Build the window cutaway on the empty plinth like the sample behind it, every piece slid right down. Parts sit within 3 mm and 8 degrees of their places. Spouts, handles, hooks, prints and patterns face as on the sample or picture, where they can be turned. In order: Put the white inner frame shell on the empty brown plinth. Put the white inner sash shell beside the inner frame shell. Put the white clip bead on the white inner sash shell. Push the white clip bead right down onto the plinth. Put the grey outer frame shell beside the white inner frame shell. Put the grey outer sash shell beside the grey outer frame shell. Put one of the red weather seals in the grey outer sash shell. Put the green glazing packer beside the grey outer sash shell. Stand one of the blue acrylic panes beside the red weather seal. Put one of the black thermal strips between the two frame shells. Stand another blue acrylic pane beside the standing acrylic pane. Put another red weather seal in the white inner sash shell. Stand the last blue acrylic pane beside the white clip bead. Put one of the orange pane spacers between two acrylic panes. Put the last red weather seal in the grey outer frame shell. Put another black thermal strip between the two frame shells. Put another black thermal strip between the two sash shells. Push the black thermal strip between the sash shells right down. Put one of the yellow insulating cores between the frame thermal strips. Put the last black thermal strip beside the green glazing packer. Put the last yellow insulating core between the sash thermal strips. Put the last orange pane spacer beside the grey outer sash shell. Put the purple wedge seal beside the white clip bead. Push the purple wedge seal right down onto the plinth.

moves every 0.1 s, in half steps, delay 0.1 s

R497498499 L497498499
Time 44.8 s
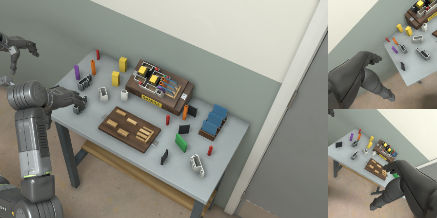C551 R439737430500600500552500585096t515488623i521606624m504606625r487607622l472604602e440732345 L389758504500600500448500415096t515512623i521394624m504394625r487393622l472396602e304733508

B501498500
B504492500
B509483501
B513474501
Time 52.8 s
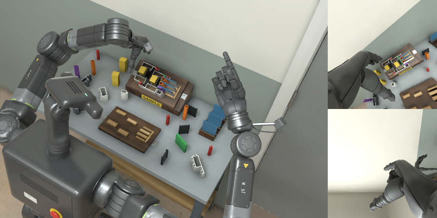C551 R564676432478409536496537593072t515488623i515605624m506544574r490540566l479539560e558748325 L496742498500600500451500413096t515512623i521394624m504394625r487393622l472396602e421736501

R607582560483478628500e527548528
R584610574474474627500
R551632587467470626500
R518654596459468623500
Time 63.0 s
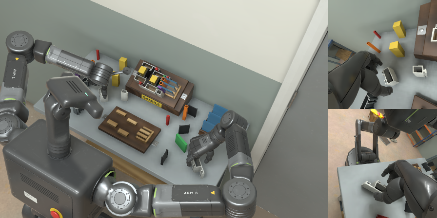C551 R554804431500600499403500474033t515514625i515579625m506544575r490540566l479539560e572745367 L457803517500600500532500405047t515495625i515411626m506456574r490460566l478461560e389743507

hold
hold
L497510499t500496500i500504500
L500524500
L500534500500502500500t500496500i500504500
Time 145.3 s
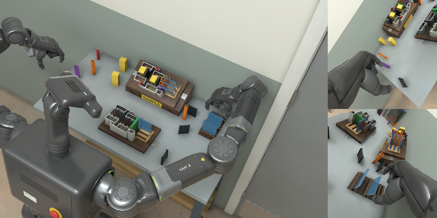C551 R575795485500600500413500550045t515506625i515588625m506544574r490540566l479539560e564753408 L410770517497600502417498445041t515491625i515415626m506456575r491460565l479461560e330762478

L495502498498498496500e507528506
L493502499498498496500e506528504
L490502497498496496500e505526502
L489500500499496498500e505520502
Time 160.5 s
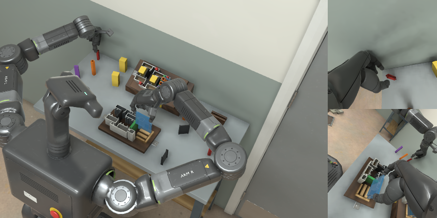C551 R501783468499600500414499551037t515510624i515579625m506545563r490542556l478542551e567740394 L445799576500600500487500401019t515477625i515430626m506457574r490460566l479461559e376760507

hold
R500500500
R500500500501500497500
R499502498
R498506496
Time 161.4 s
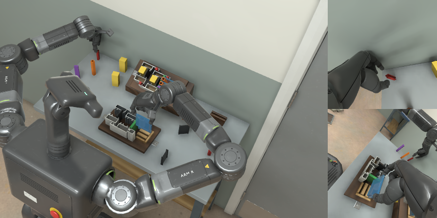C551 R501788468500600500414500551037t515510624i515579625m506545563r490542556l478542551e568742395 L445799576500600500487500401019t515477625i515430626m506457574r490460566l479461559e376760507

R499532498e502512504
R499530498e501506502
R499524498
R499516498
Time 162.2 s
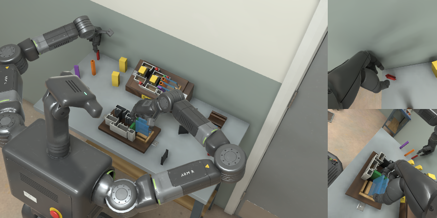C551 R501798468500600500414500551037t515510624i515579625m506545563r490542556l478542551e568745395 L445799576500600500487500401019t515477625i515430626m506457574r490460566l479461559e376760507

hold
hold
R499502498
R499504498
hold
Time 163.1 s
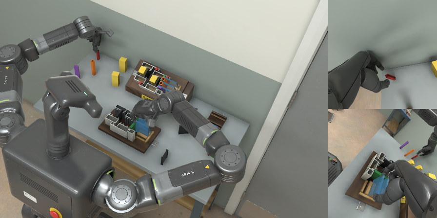C551 R501798468500600500414500551038t515509624i515580625m506545563r490542556l478542551e568745395 L446801576500600500487500401012t515472625i515434626m506457574r490460566l479461559e376761507

R501496497t500499500i500501500 L499526498500502500500t500495500i501506500
R498490496t500498500i500502500 L501516497t500496500i501506500
R498482496t500497500i500502500 Lt500495500i501506500
R499472498t500495500i500507500m500499504r500500503l500499503 Lt500495500i500505500
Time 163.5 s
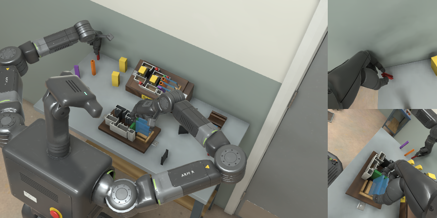C551 R501796468500600500414500551042t515507624i515583625m506545563r490542556l478542551e568745395 L445805576500600500486500401003t515467625i516440626m506457574r490460566l479461559e376763507

R499468498t500498500i500505500m500498507r500499503 Lt500499499i500502499
R499476498m500498508r500498507l501498506 Lt500494498i501507498m500500499r500500499l500500499
R499488498t500501500m500500506l500499503 Lt501488496i502512496m500500497r500500497l500500497
Rt500501500m500501504l500500503 Lt502484495i503515495
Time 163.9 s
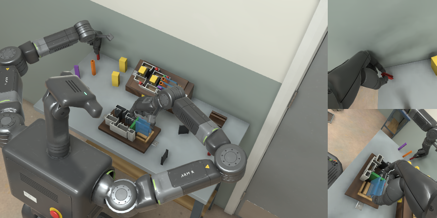C551 R501792468500600500414500551046t515505624i515588625m506543571r490540562l478540556e568743395 L445805576500600500486500401000t515464624i516444625m506456573r490460565l479461558e376763507

Rm500501503r500500502l500500502 Lm500500497r500500497
Rr500500502 Li502515494m500500497r500500497l501499498
R501498497t500498500i500503500r500500502 L498494496t502485495m500500497l501499498
R517490499t500495500i500506500r500500502l500500501 L500478494500502500500m500500497r500500497l501499498
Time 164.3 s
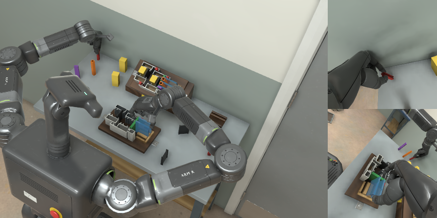C551 R501792468500600500414500551046t515505624i515588625m506544574r490540565l478540558e568743395 L445805576500600500486500401000t515464624i516444625m507456569r490460561l479460555e376763507

R540484503i500505500 L502458488m500500497r500500497l500500498
R574482506e508506473 L512444461500504500500e490474497
R600488507500498500500l501499501e510512468 L520442427502506499500t502486495i503513495m500500497r500499498l500500498e481472495
R618492508e510514468 L526452399503508501500
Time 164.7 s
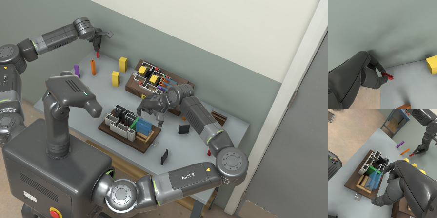C551 R514790469500600500414500550053t515501624i515593625m506544574r490540566l478540559e570745390 L447796569500600501483501401000t515464624i516444625m507456566r490460558l479460553e374758506

R620496507 L526462390503510501500
R620498509 L529472386500510500500m500499498r499499499l500499499
R621498511 L529478386500510500500
R619502510e500508506 L530482384500508500500
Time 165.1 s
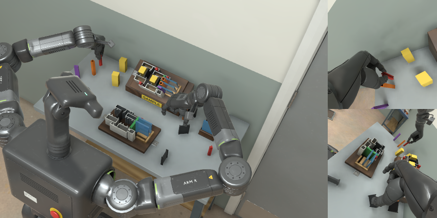C551 R537789471500600500413500550053t515501624i515593625m506544574r490540566l479539560e571748386 L453790547500600502477502403000t515463624i518444626m507455563r490459557l478459552e370757505

R619502510e498506512 L529484382500508500500r500499499l500499499
R616504509e497506519 L529486382500508500500
R611508508e496510532 L528490385501510502500
R587518507e495510530 L530492384501510502500
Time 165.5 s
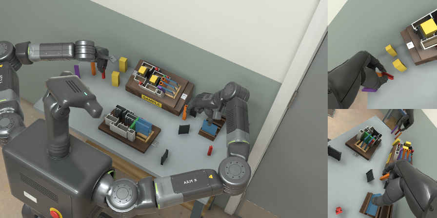C551 R561791473499600500413500550053t515501624i515593625m506544574r490540566l479539560e571750389 L459788525500600504471503404000t515463624i518444626m507455563r490458556l478458551e373755506

R556522505 L530492384500510500500
R524520501499500498500 L529494380500510500500t503487495i500514494r500499499e558482509
R508508499 L529496380500508500500e566468508
L528496383500508500500e571440499
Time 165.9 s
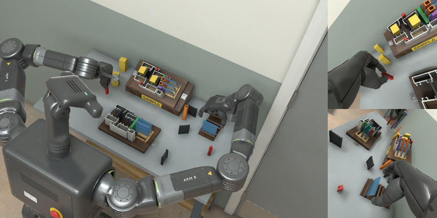C551 R569795474500600500413500550053t515500624i515593625m506544574r490540566l479539560e570752392 L465787502500600505465504406000t516464624i516444625m507455563r490457556l478458551e384751508

L529496386500508500500t503485495e574420491
L527498387500510500500e578404479
Re500500504 L525504392500510500500e584416474
L518510417500506500500e573448477
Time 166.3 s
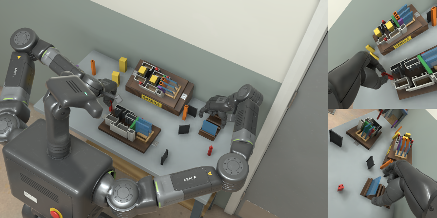C551 R569794474500600500413500550053t515500624i515593625m506544574r490540566l479539560e570751392 L471787480500600506460505409000t516464624i516444625m507455563r490457555l478458551e399734505

L511520443500504500500e558488489
L505516474
R496494502 L500506489
hold
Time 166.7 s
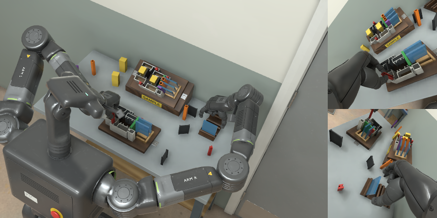C551 R569795474500600500413500550053t515500624i515593625m506544574r490540566l479539560e570752392 L473790473500600506458505409000t516464624i516444625m507455563r490457555l478458551e407732503

hold
hold
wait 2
R496496500 L494498502
hold
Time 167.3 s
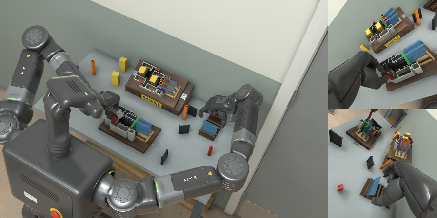C551 R569795474500600500413500550053t515500624i515593625m506544574r490540566l479539560e570752392 L473790473500600506458505409000t516464624i516444625m507455563r490457555l478458551e407732503

L496498502
hold
hold
Lt501485495i503515494
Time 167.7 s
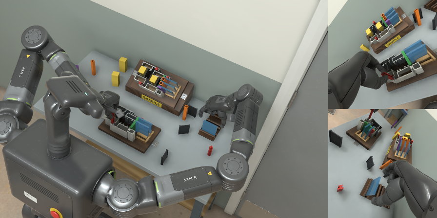C551 R569794474500600500413500550053t515500624i515593625m506544574r490540566l479539560e570752392 L472790473500600506458505409000t516464624i516444625m507455563r490457555l478458551e407732503

L497498499500506500500
L496498500500518500500
L496498502500522500500
hold
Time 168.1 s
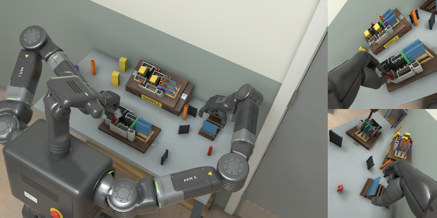C551 R569794474500600500413500550053t515500624i515593625m506544574r490540566l479539560e570752392 L472790473501600506450505413000t516463624i517444625m507455563r490457555l478458551e403733504

hold
R497498499
hold
hold
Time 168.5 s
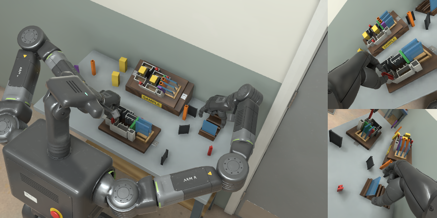C551 R568794474500600500413500550053t515500624i515593625m506544574r490540566l479539560e570752392 L472790473501600506449505414000t516463624i517444625m507455563r490457555l478458551e403734504

L497498499500492500500
L497498497502484499500
L497498497502484499500
hold
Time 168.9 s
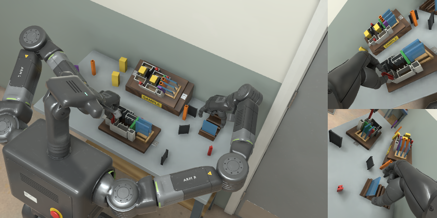C551 R568794474500600500413500550053t515500624i515593625m506544574r490540566l479539560e570752392 L472790473501600506455506411000t516463624i517444625m507455563r490457555l478458551e406733504

hold
hold
hold
L497500499
L499504498
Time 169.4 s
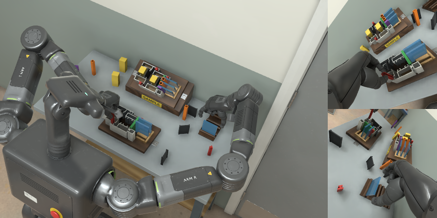C551 R568794474500600500413500550053t515500624i515593625m506544574r490540566l479539560e570752392 L472790473500600506456506410000t516463624i517444625m507455563r490457555l478458551e406733503

L497510499
L497512499
hold
hold
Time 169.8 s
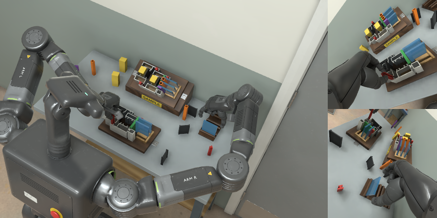C551 R568794474500600500413500550053t515500624i515593625m506544574r490540566l479539560e570752392 L472792473500600506456506410000t516463624i517444625m507455563r490457555l478458551e407734504

hold
L497504499
L497508499501500497500
L497514499
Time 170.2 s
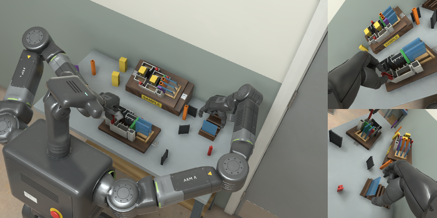C551 R568794474500600500413500550053t515500624i515593625m506544574r490540566l479539560e570752392 L472793473501600507456506410000t515463624i517444625m507455563r490457555l478458551e407734504

L497518499
L497516499t503485495
hold
hold
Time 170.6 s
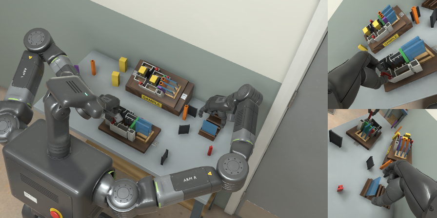C551 R568794474500600500413500550053t515500624i515593625m506544574r490540566l479539560e570752392 L472795473502600507456507410000t516463624i517444625m507455563r490457555l478458551e408736504

hold
L496504500501500497500
L496508500500500494500
L496518500
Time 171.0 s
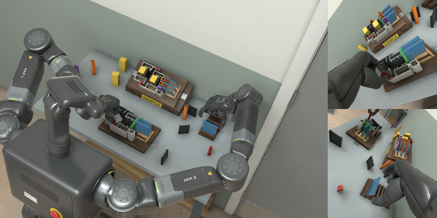C551 R568794474500600500413500550053t515500624i515593625m506544574r490540566l479539560e570752392 L472796473503600507456508410000t516463624i517444625m507455563r490457555l478458551e407736505

L496526500e502514504
L497532499e508514503
L497532499
L497524499
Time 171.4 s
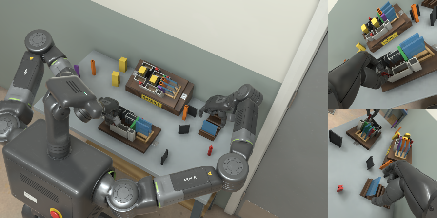C551 R568795474500600500413500550053t515500624i515593625m506544574r490540566l479539560e570752392 L472801473504600507456508410000t516463624i517444625m507455563r490457555l478458551e408739505

hold
hold
hold
R497508499t500505500i500495500 L497500499t502493498i501507498
R497520499 Lt500501500i500501500
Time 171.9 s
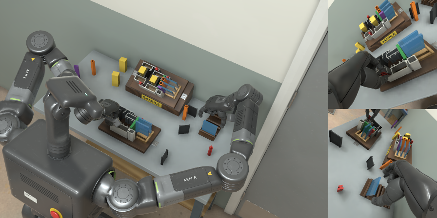C551 R568795474500600500413500550052t515501624i515592625m506544574r490540566l479539560e570752392 L472802473504600507456508410000t516464624i517444625m507455563r490457555l478458551e408740505

R497528499t500505500i500495500 L497500497i500499500
R498526501t500505500i500495500 L496498495t500502500i500499500
R497516499t500505500i500495500 L495492493t500502500i500498500
Rt500504500i500495500 L496482495t500503500i500498500
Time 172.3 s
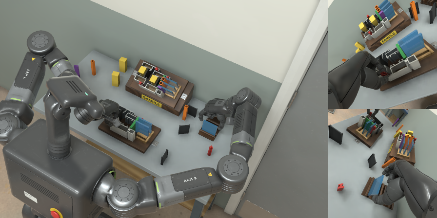C551 R568800474500600500413500550042t515508624i515585625m506544574r490540566l479539560e571754392 L472801472504600507456508410003t516466624i517441626m507455563r490457555l478458551e408740505

Rt500504500i500495500 L497472497t500502500i500497499
Rt500504500i500495500 L497468499
Rt500502500i501497500 L497476499
Rt500509500i501491500m500500498r500501498l500500498 L497488499i499499500m500501503r500502502l500501502
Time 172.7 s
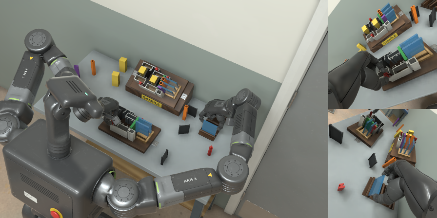C551 R568800474500600500413500550038t515510624i515582625m506544574r490540566l479539560e571754392 L472797472504600507456508410006t516468624i517439625m507455563r490457555l478458551e407737505

R498498501500498500500t501516498i502484498m500500497r500500497l500500497 Lt500501500m500501507r500501503l500501503
Rt501519498i501482498m500500497l501500497 Lm500501509r500502507l500501504
Rt501520497i501480497m500500497r500500497l501501497 Li499499500l501502506
Rm500500497r500500497 Lm500500505r500501503
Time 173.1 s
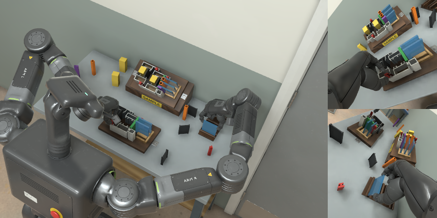C551 R568800474500600500413500549036t515511624i515581625m506544571r490540563l479539556e570754392 L472796472504600507456508410006t516468624i516438625m507457571r490460562l478460555e407737505

R497484499m500500497l500500498 L494492507t500507500i499493500r500500502l500500502
R497464499m500500497r500500497l500500498 L489478522500502500500t499510500i499491500r500500502l500500502
R488436498e496470502 L482470546500504500500
R472414496m500500497r500500497l500501498e495460493 L472472574498508501500r500500502
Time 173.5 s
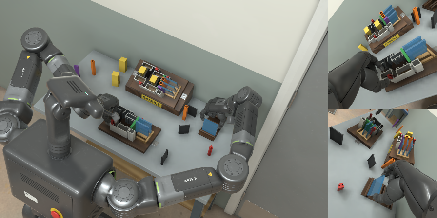C551 R568795474500600500413500549036t515511624i514581625m506544567r491540560l479540554e570752392 L470793476504600506455507411019t515477624i515430625m507457574r490460564l478460559e401736505

R447406492e497460488 L463478595498510501500r500500502
R424418488500502500500m500500497r499501498l500501498e500468478 L458484604496512502500
R408436486e501474480 L459486605498512501500
R397450482e501480480 L462490607498512501500
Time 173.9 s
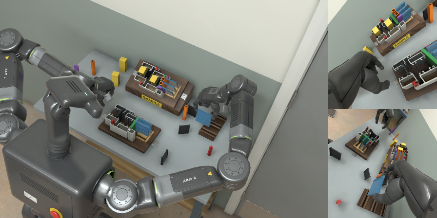C551 R555779472500600500413500550036t515511624i514581625m506544564r490541557l479541552e570745388 L463790495503600504449505414021t515478624i515428625m507457574r490460566l478460559e376741505

R388464481m500501499r500501499l500501499e499480487 L462492607499512503500
R387474482e498482490 L461494605499512503500
R385482482e498486494 L459494605499512503500
R384488481r500502499e496488502 L459496605498510501500
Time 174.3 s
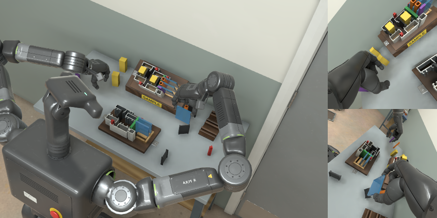C551 R534773469500600500413500550037t515511624i514581625m506545563r490541556l478542551e570741386 L456789516502600502442503419021t515478624i515428625m507457574r490460566l478460559e361745500

R383496479e495484504 L462498607498512501500
R384502481e493482514 L462498607499512503500
R388514481501502502500e491486521 L463500604499512503500
R391526482e491488525 L464502601499510503500
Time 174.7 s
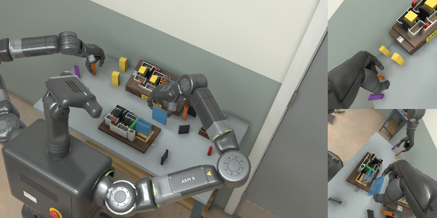C551 R511774465500600500414500550037t515511624i514581625m506545563r490543556l478542551e568738388 L448789538500600500436500423021t515478624i515428625m507457574r490460566l478460559e356749499

R415538483 L470508584500510500500
R446544490 L479514558
R478538494 L487516531503504501500
R494520496 L496508510
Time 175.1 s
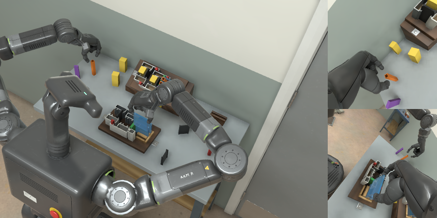C551 R498782464500600500414500551037t515511624i514581625m506545563r490543556l478542551e568738392 L443792551500600500432500427021t515478624i515428625m507457574r490460566l478460559e356751499

hold
L501498497500500500500
L501498497
hold
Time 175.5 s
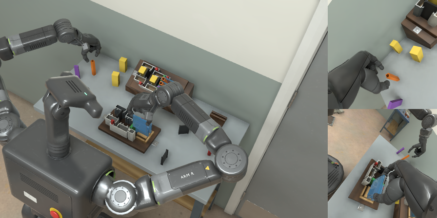C551 R498783463500600500414500551037t515511624i514581625m506545563r490543556l478542551e568739392 L443792551500600500432500427021t515478624i515428625m507457574r490460566l478460559e356751499

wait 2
R501500497 L502496495
R503500497
hold
L501496497
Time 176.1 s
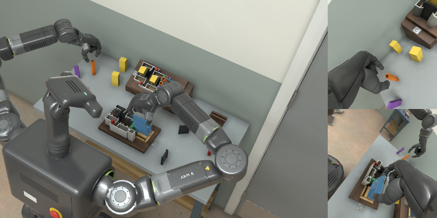C551 R499783463500600500414500551037t515511624i514581625m506545563r490543556l478542551e568739392 L443792551500600500432500427021t515478624i515428625m507457574r490460566l478460559e356751499

hold
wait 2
R500502496498498501500
R500504496
R498506496
